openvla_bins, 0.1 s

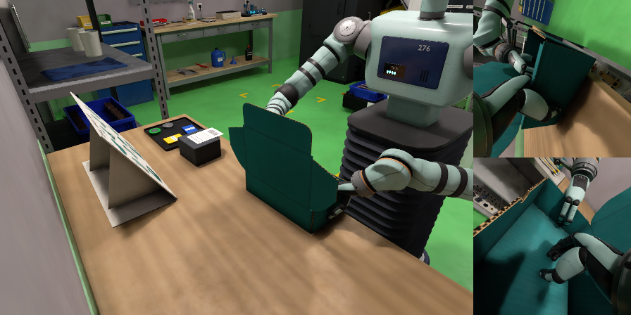R 148 102 864, 5 86 52, 42 45 -79, 27, tips 12 20 104, 17 59 105, 4 60 105. L 233 148 757, -32 91 25, 67 40 -63, 4, tips 13 -32 102, 19 -48 104, 3 -50 103. Base. Camera 1355, -4 -85 -52

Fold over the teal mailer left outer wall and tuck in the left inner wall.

128 128 128 128 128 128 82 128 128 128 128 128 128 128 128 128 128 130 129 127 129 127 0 128 129 129 128 127 128 129 127 128 128 128 128
